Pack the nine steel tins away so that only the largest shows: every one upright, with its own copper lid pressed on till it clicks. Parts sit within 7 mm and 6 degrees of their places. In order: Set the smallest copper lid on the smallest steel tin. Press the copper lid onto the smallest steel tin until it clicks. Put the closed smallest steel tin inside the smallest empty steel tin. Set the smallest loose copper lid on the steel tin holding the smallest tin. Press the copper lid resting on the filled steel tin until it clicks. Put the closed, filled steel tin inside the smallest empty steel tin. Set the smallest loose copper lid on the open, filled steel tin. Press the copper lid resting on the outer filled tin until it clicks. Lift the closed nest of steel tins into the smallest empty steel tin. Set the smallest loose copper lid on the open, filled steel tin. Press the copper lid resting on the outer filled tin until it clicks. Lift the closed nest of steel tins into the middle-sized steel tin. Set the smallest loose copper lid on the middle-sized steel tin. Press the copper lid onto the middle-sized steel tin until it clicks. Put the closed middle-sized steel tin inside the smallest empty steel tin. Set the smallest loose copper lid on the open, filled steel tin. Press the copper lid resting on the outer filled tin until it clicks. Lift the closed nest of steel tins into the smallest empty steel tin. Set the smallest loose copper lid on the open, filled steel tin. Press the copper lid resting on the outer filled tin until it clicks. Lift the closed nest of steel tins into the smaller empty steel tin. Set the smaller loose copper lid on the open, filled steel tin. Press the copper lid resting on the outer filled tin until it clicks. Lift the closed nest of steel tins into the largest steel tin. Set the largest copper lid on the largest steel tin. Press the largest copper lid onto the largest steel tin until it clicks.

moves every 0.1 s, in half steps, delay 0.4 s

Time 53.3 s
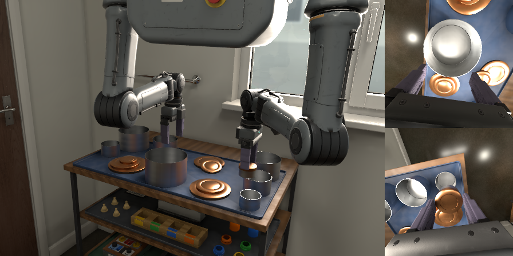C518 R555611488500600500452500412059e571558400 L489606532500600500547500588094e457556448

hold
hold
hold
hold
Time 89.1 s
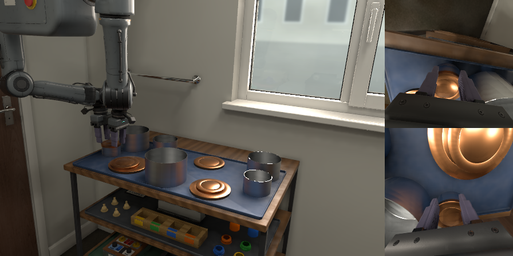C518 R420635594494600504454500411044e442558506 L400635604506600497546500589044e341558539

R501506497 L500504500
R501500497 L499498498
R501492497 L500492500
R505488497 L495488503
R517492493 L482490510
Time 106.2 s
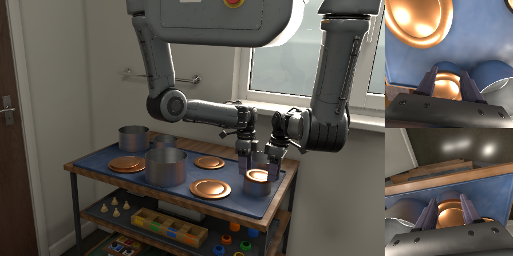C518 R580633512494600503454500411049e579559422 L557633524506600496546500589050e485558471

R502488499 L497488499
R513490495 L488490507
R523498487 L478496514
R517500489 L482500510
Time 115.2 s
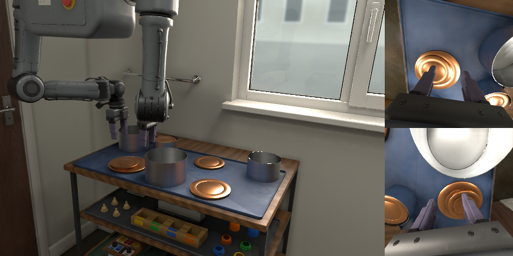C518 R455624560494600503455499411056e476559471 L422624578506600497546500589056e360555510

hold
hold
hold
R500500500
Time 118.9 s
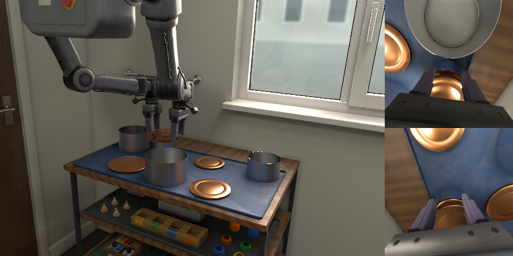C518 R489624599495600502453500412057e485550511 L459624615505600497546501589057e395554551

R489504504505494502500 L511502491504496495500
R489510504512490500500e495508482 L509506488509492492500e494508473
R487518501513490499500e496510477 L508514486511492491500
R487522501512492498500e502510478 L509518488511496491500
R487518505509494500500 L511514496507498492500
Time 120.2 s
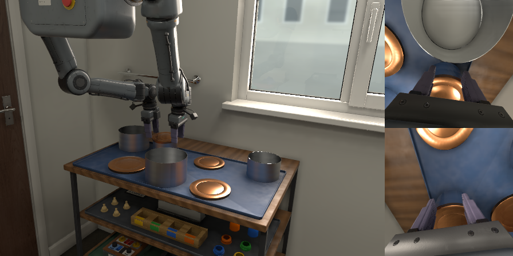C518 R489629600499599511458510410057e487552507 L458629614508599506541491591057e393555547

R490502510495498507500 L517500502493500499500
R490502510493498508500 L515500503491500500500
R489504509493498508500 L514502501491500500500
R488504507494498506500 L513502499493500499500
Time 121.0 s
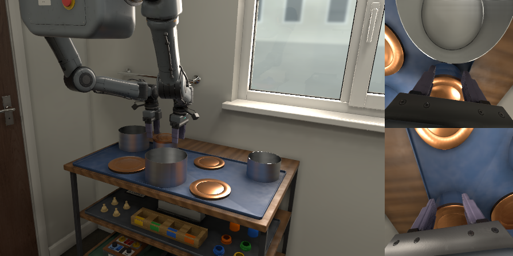C518 R490631601495600503457501410057e486548514 L459631615504600499542499591057e397553552

R497498502 L504496503
R506496499 L497496506
R507490496 L494490506
R503484496 L497484499498498497500
R490488503 L509490492
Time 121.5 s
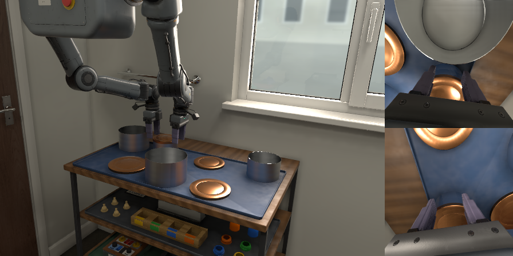C518 R490631601495600502457500410057e487548515 L459631615504600498542500591057e397553552

R480498509 L520498491
R486506508 L515506494
R495514503 L503514498
R499516498 L499516498
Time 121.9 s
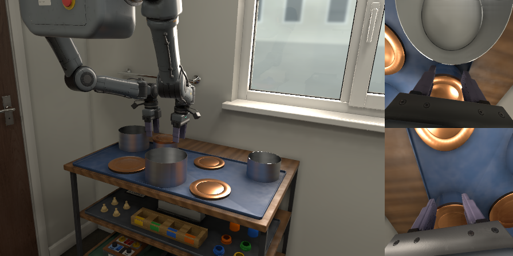C518 R490629601494600503458500409056e486549513 L459629615507600497541500591056e397553551

R500514500 L500512500
R499516498 L500514500
R497516499 L500514500
hold
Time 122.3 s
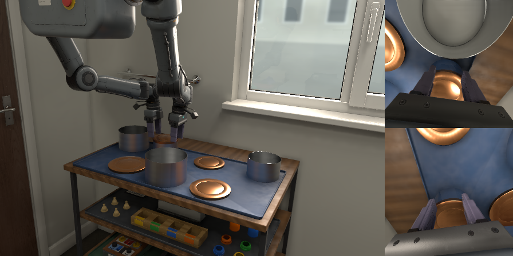C518 R488630602494600503458500409056e486548515 L461630615507600497541500591056e398552551

hold
R497510499 L500506500
R499502498 L500500500
R499496498 L500492500
R502490499 L498486501
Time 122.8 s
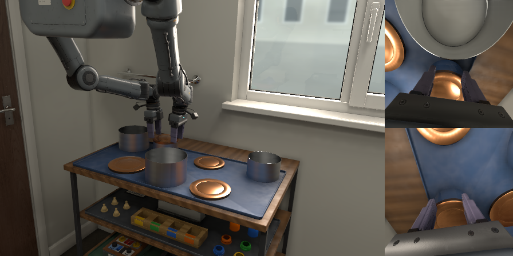C518 R488630602494600503458500409056e486548515 L461631615507600497541500591056e399552551

R513490495 L485490506
R522496490 L476498511
R516500491 L483500507
hold
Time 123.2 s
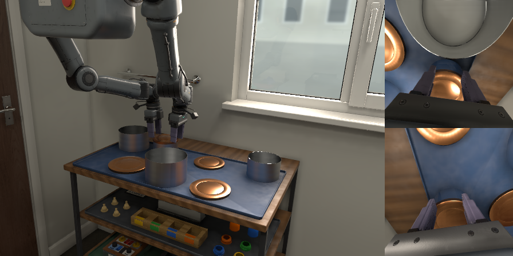C518 R488629602494600503458500409056e486549514 L461629615507600497541500591056e398553551

R502500499
hold
hold
hold
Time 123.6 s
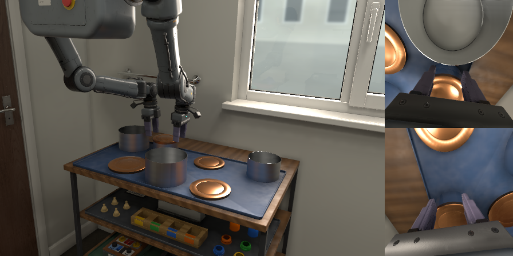C518 R491629600494600503458500409056e487549513 L457628616507600497541500591056e396553551

R500506500498498501500 L500506500
R500512500 L497512499501502502500
R501512502 L499514498
R500512500 L499514498
R497508502 L505508497
R490504506 L511502496
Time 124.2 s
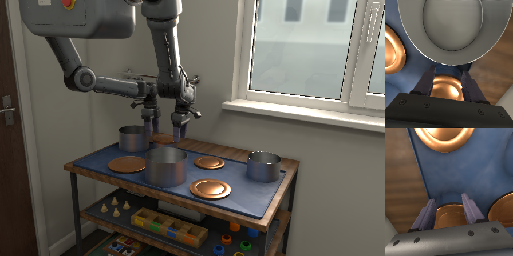C518 R491630600493600502459499409056e487549514 L457630616506600497542500591056e396553551

R484500509 L515500494
R483496507 L515498494
R482480505 L514480492499500498500
R484456504 L516458491
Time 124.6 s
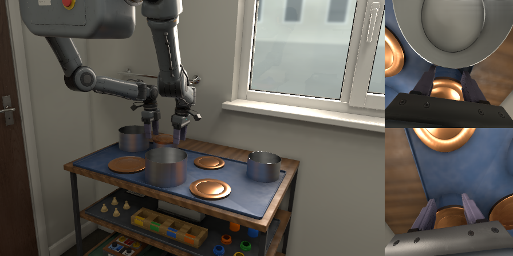C518 R491632601493600502459499409056e487548515 L458632615506600498542500591056e397553551

R485428506 L517428493
R487408501 L516406488
R485402481 L515400469
R486410458502498503500 L515408446
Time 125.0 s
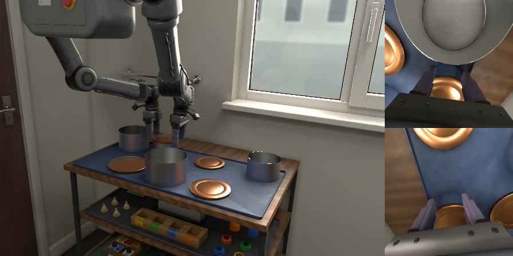C518 R490629601495600501458499409057e486549514 L458629615505600497542500591056e396553551

R487432432 L519430419
R489456415 L518454401
R488478401 L518476389
R489492398 L519490386
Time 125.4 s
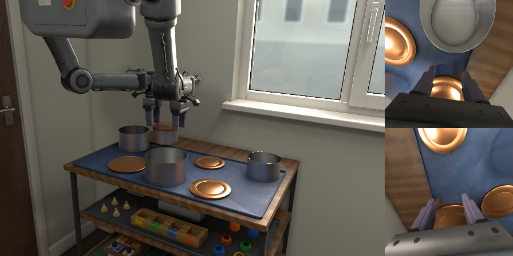C518 R490610597495600501458499409057e480553506 L459610611504600498542500591057e391556548

R489498398 L519494386e467506466
R489502398 L519496386
R488502401 L518496389
R489502407e449490421 L518496396
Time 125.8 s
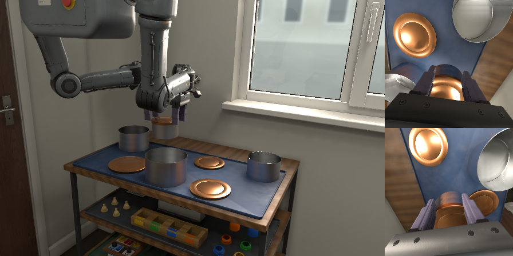C518 R491602573496600501458499409057e469557488 L459603587503600498542500591057e382558541

R489500431e457488439 L519494419
R488500454e463486463 L518494442
R488498482e472490486 L516492468
R487498498e480496502
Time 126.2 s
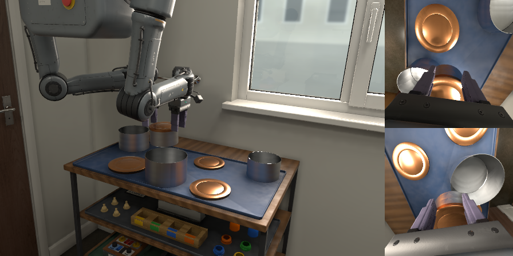C518 R491603553496600502458500409057e460557469 L460604567503600498542501591057e374559538

Re483498507
hold
hold
B500499500
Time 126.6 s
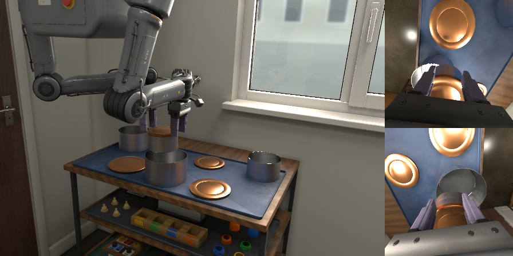C518 R491603543496600502458500409057e457556463 L460604557503600498542501591057e372559537

B503494500
B507486500
B512478500
B517470500
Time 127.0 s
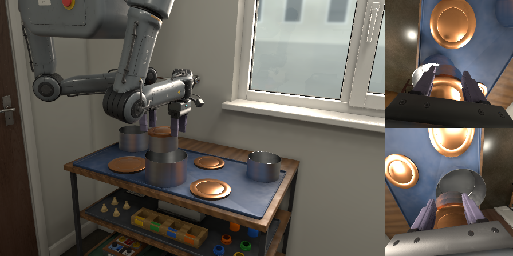C518 R492603543496600501458499409057e457556463 L460604557503600498542501591057e372559537

B521463500
B523457500
B526452500
B529447501
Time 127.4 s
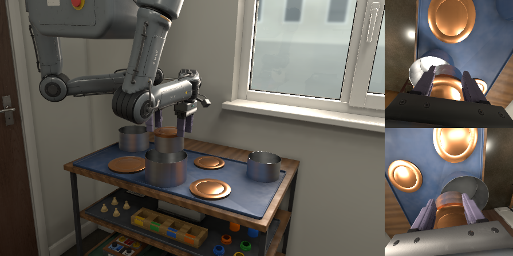C518 R502603543496600501458499409057e467556463 L470604557503600498542501591057e383559537

B531444501
B531442500
B531442500
B532442500
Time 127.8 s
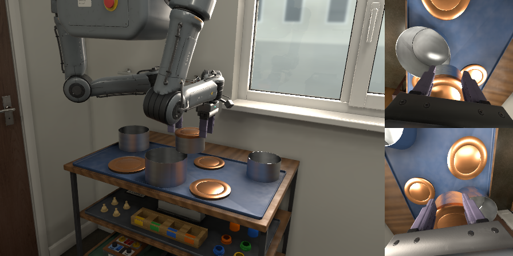C518 R526603543496600501458499409057e492556462 L495604557503600498542501591057e407559537

B531443500
B529446500
B527450500
B525455500
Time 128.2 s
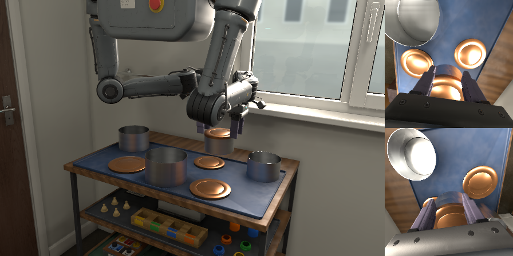C518 R556603543496600501458499409057e521556462 L525604557503600498542501591057e437559537

B522461500
B518468500
B513476501
B509483501
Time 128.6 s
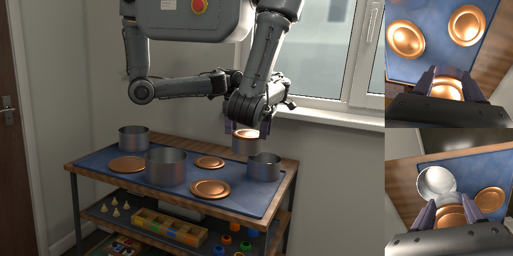C518 R582603543496600501458499409057e547556462 L551604557503600498542501591057e463559536

B505491500
hold
hold
hold
